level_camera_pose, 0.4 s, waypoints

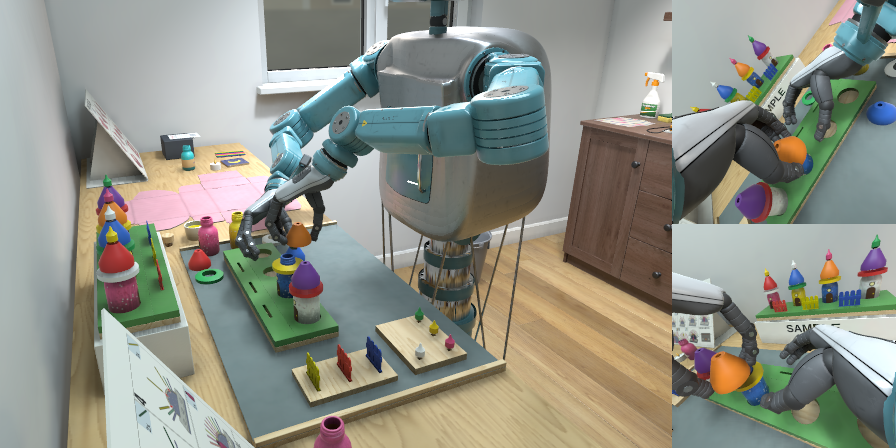R -126 420 924, 36 58 -73, -90 0 -44, 62, tips 15 8 125, 21 85 125, 4 85 125. L -75 381 894, 0 100 1, 100 0 7, 40, tips 15 -18 124, 22 -73 125, 3 -72 125. Base. Camera 520, 0 37 93, 100 1 0
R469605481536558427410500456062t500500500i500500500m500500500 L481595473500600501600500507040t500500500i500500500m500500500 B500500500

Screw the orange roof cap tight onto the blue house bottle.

R475614469535550421408500460062 L478593469500600501575500566025t501479496i499513497m501508498
